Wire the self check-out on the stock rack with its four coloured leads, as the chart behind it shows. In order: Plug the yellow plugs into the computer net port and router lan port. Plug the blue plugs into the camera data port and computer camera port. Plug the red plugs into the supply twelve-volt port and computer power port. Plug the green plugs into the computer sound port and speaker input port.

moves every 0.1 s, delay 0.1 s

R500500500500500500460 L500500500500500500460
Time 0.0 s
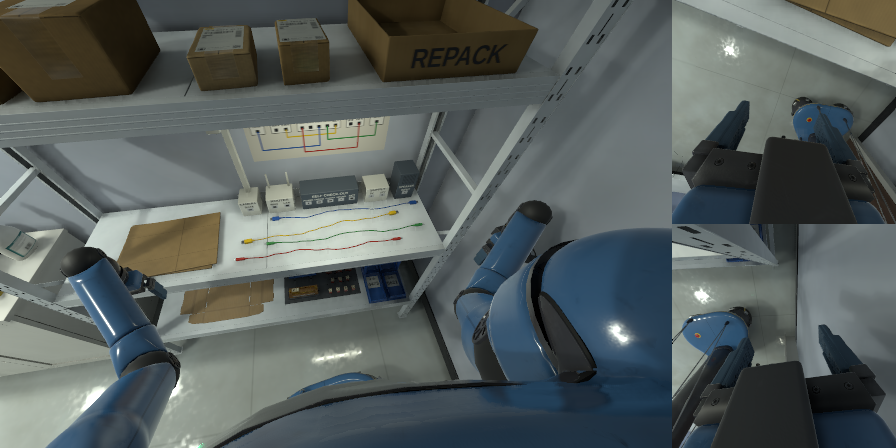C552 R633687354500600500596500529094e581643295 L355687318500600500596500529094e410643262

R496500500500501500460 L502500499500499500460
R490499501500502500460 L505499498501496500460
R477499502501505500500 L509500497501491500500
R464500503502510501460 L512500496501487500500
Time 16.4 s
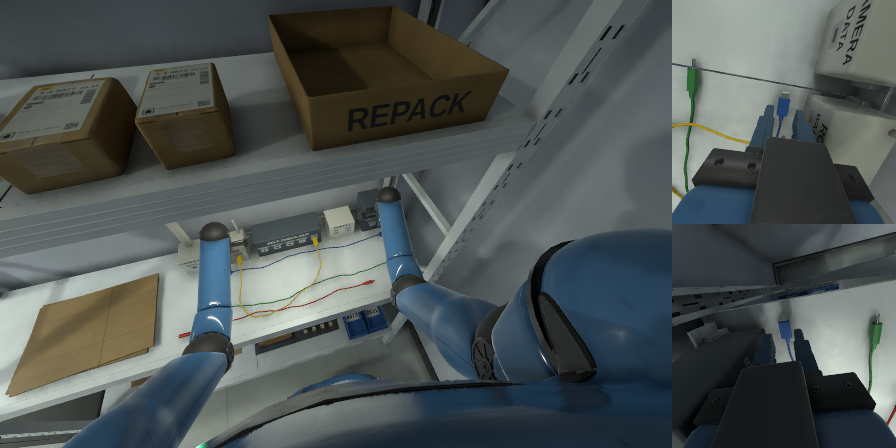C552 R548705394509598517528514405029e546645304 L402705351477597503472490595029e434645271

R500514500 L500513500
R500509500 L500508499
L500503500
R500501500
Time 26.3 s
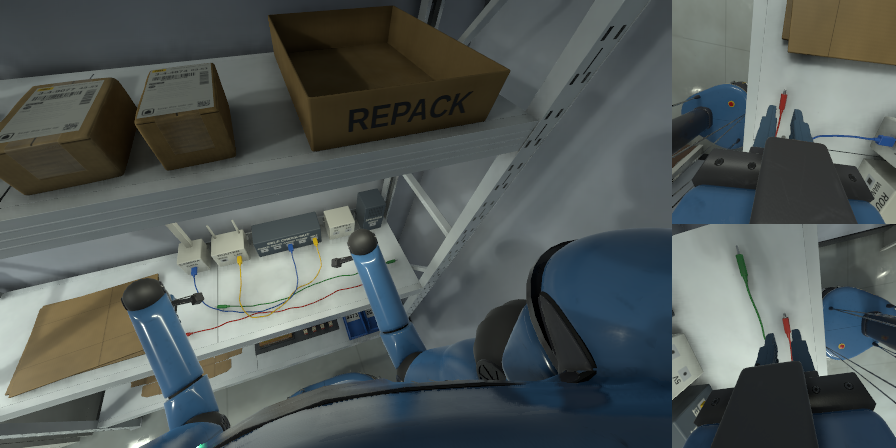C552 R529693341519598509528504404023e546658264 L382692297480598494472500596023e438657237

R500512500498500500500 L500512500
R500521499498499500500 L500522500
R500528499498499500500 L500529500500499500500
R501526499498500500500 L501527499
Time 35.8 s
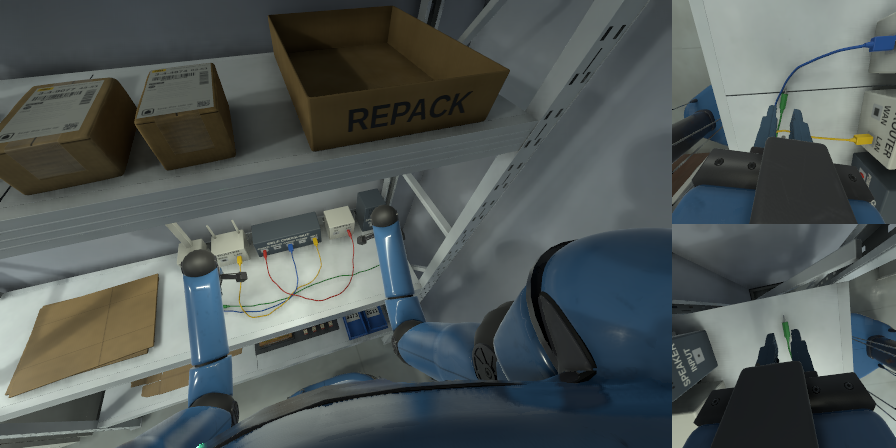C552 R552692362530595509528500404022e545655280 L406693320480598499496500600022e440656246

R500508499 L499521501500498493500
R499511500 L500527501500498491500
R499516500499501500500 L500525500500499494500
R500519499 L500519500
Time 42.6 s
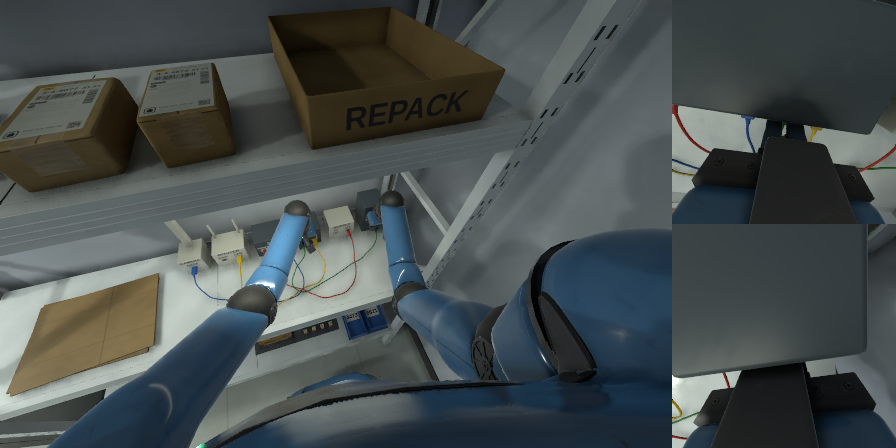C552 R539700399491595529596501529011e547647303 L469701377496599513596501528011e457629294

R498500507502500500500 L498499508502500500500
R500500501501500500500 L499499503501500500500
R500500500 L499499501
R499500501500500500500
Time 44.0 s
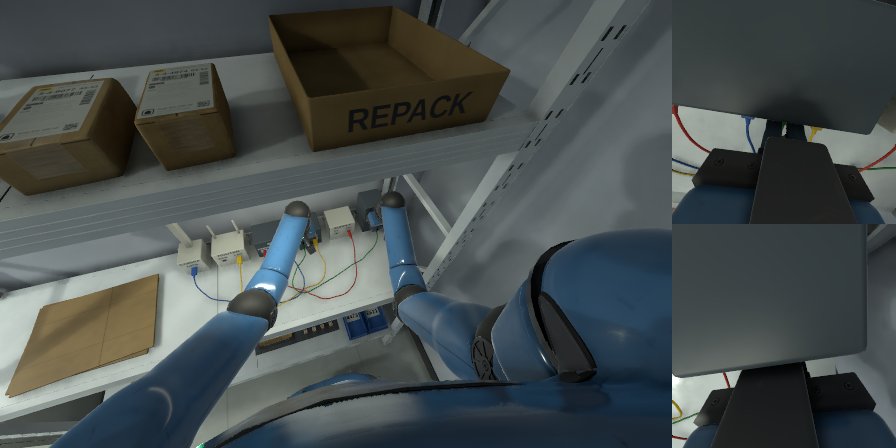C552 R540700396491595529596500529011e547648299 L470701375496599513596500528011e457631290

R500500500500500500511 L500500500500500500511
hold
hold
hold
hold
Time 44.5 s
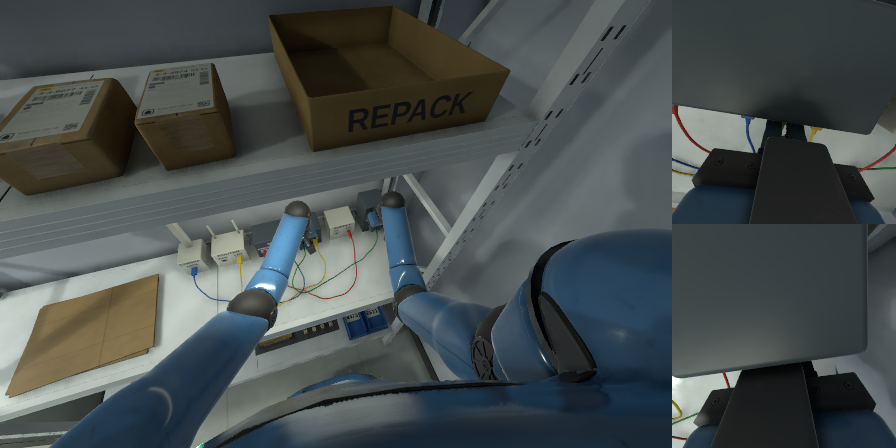C552 R540700396491595529596500529022e547648299 L470701375496599513596500528022e457631290

hold
R500498499 L500497499
R500492498 L500491498
R501484494500500500540 L501484496501500500540
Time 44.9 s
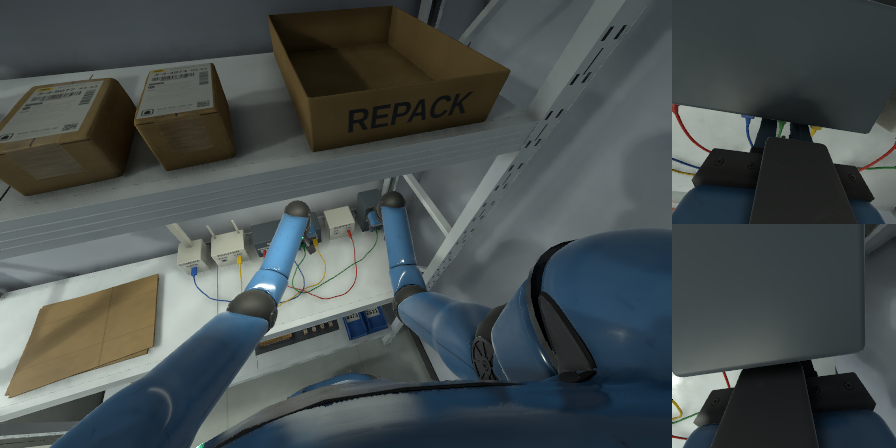C552 R540699396491595529596500529022e547648299 L470699374496599513596500528022e457632289

R502473485500500500540 L504473487502500500540
R502467473499500500540 L507467475502500501540
R501471457498500499540 L512471461504500502540
R499478447498500499540 L515478451505500502500
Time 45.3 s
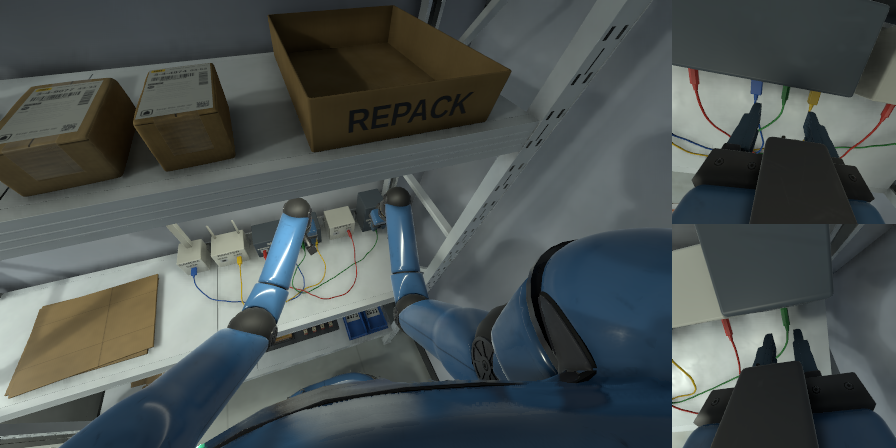C552 R540687384492596528596500528042e548652290 L473687364495598517596500528062e458641277

R499483446497500499540 L514482450505500502500
R499486450497500499534 L513484455505499501500
R498490464 L510490467503499501500
R498494478 L506495480
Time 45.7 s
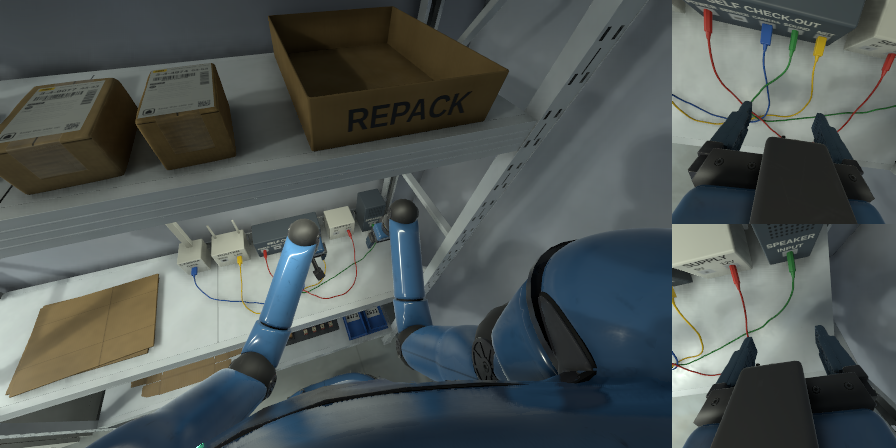C552 R540680363493596526596499528090e548656276 L479680345493597525596500529090e457650261

R499498490 L503498491
hold
R500500501499500500500
hold
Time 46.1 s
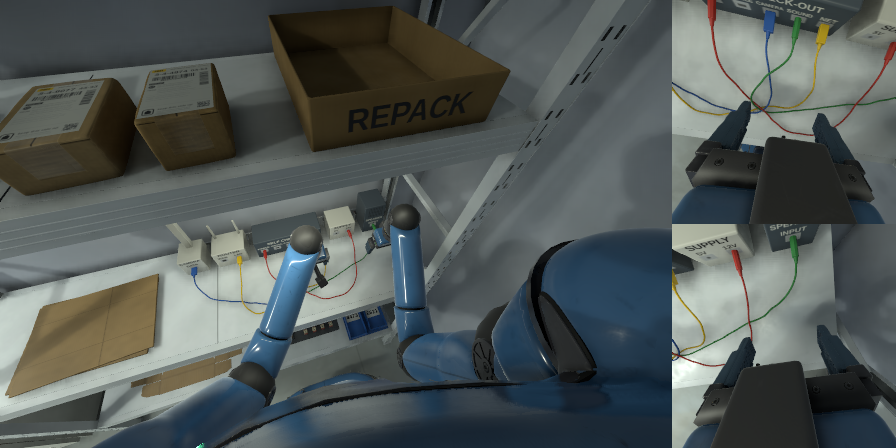C552 R540680361493597525596500528090e548656274 L479680343492597524596500529090e457651259

hold
R500500499
hold
hold
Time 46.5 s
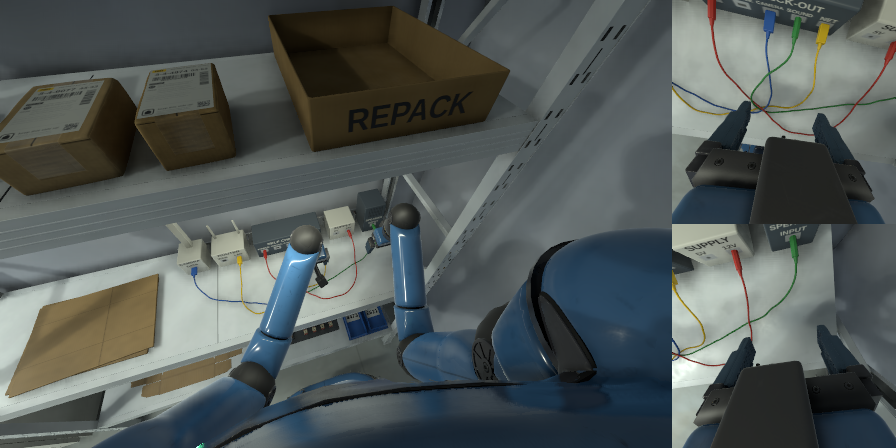C552 R540680361493597525596500528090e548656274 L479680343492597524596500529090e457651259

hold
hold
hold
hold
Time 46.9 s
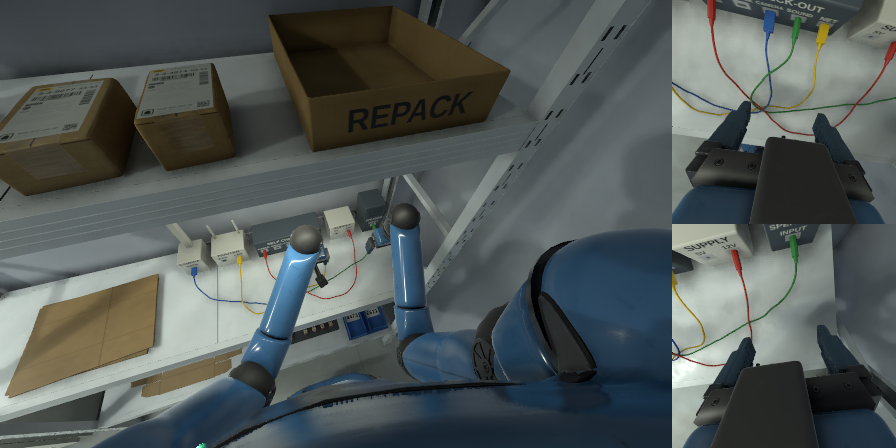C552 R540680361493597525596500528090e548656274 L479680343492597524596500529090e457651259

hold
hold
hold
hold
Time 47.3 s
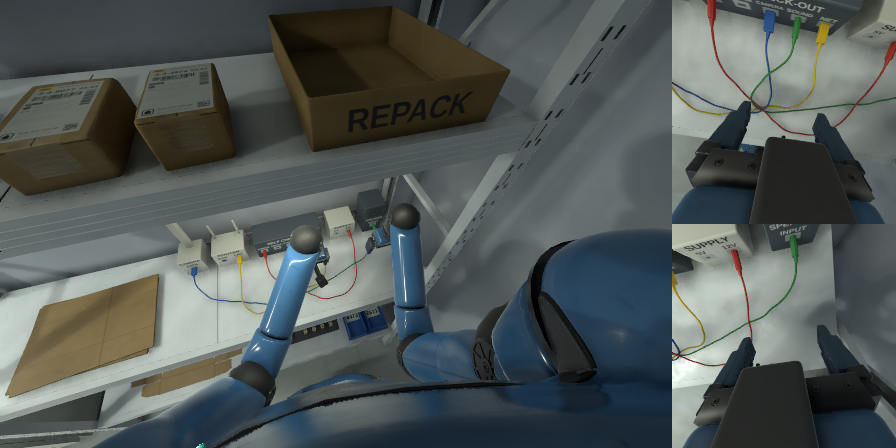C552 R540680361493597525596500528090e548656274 L479680343492597524596500529090e457651259

done
